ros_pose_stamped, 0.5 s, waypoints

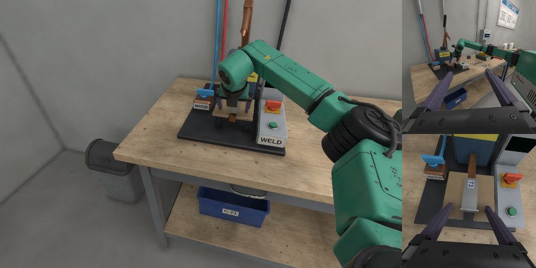R 589 -447 140, 42 -41 -81, -70 -72 0, 79. L 384 116 316, 7 -100 -7, -99 -8 13, 80. Camera 128 -44 503, 67 -40 -62, -51 -86 0
right_pose: {position: {x: 0.5889, y: -0.4472, z: 0.1397}, orientation: {x: 0.881, y: -0.358, z: 0.287, w: 0.119}}
right_gripper: {position: 0.0794}
left_pose: {position: {x: 0.3837, y: 0.1163, z: 0.3165}, orientation: {x: 0.567, y: -0.463, z: 0.467, w: 0.497}}
left_gripper: {position: 0.0800}

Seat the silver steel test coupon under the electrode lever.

right_pose: {position: {x: 0.5456, y: -0.4048, z: 0.1999}, orientation: {x: 0.883, y: -0.358, z: 0.280, w: 0.117}}
left_pose: {position: {x: 0.3836, y: 0.1164, z: 0.3164}, orientation: {x: 0.566, y: -0.463, z: 0.467, w: 0.497}}
